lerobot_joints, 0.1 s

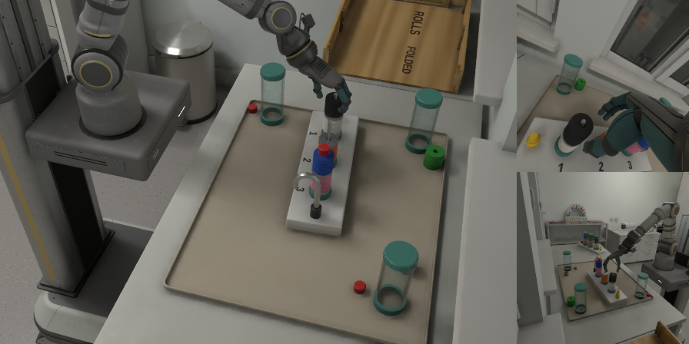R joints -17 11 -4 112 -32 23 68, 533 90 156, 10 22 -97, 91 -42 0, 47, tips 13 9 105, 20 69 105, 6 69 105. Torso joints 475. Base. Camera 680 -951 969, -20 68 -70, 96 28 0
{"j1.pos": -16.6, "j2.pos": 11.1, "j3.pos": -3.7, "j4.pos": 111.7, "j5.pos": -31.7, "j6.pos": 23.5, "j7.pos": 68.4, "grip.pos": 58, "thumb_x.pos": 12.7, "thumb_y.pos": 9.3, "thumb_z.pos": 104.8, "index_x.pos": 19.7, "index_y.pos": 68.9, "index_z.pos": 105.2, "middle_x.pos": 5.5, "middle_y.pos": 69.0, "middle_z.pos": 105.1, "t1.pos": 474.8, "forward.pos": 0.0, "left.pos": 0.0, "turn_left.pos": 0.0}

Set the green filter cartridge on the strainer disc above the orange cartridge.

{"j1.pos": -9.0, "j2.pos": 14.1, "j3.pos": -1.7, "j4.pos": 106.0, "j5.pos": -21.2, "j6.pos": 22.0, "j7.pos": 56.2, "grip.pos": 59, "thumb_x.pos": 12.7, "thumb_y.pos": 9.5, "thumb_z.pos": 104.9, "index_x.pos": 19.7, "index_y.pos": 69.1, "index_z.pos": 105.2, "middle_x.pos": 5.5, "middle_y.pos": 68.9, "middle_z.pos": 105.1, "t1.pos": 474.7, "forward.pos": 0.0, "left.pos": -0.1, "turn_left.pos": 0.0}
